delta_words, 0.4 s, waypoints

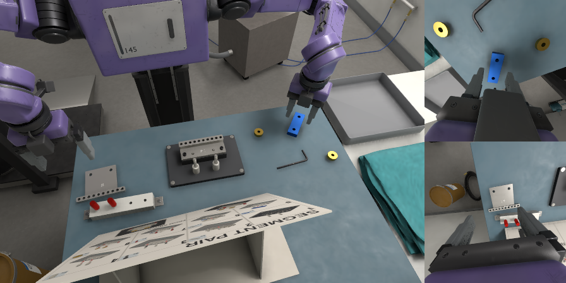R -335 496 314, 1 100 0, 97 -1 26, 94. L 239 583 506, 0 100 0, -89 0 45, 50. Base. Camera 1537, -2 81 58, 100 2 0

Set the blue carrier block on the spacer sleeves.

R right 0 open 1 L right 1 down 37 away 3 tipaway 0 B500500500
